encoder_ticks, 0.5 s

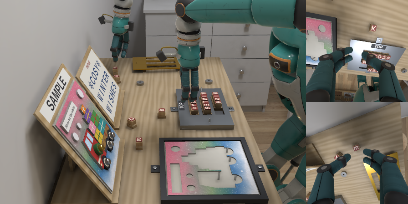R joints 123 61 -98 72 104 -77 152, 648 -250 924, 13 -3 -99, -45 -89 -3, 29, tips 0 -24 146, 12 22 147, -12 23 147. L joints 134 63 -100 101 -68 78 -33, 504 138 952, 0 0 -100, -8 -100 0, 21, tips 0 20 146, 12 -18 146, -12 -19 147. Torso joints 398. Base. Camera 759 965 1408, -17 -86 -49, -98 20 -1
3450,2739,934,2863,3232,1174,3777,29,0,-24,146,12,22,147,-12,23,147,3574,2760,911,3199,1279,2936,1667,21,0,20,146,12,-18,146,-12,-19,147,398,0,0,2048

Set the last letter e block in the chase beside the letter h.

3440,2738,934,2864,3226,1188,3780,30,0,-24,146,12,23,147,-12,23,147,3532,2744,937,3072,1272,2970,1269,20,0,20,146,12,-18,146,-12,-18,147,399,0,0,2048
